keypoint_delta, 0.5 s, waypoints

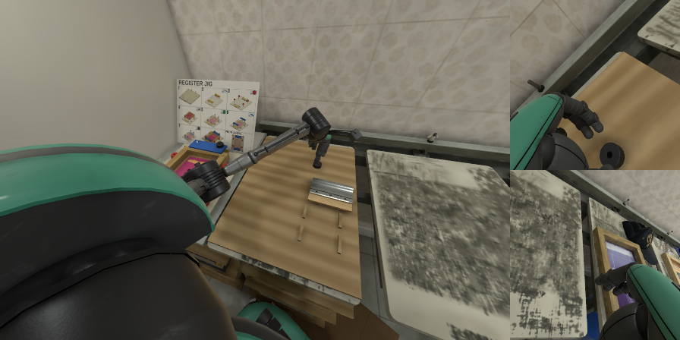R 536 335 -70, 5 100 1, 72 -4 69, 96, tips 15 -12 123, 21 106 124, 4 106 125, -13 107 122, -28 104 102. L 213 434 500, 0 100 0, -51 0 -86, 40, tips 15 -19 124, 24 -74 125, 6 -74 125, -10 -40 66, -21 -39 59. Base. Head 45 38. Camera 1287, -5 69 72, 100 8 0

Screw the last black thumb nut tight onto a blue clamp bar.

R500500500t500500500 L498531498500499503495500496t500499500i500501500m500501500r500500500l500500500 B500500500 E500500
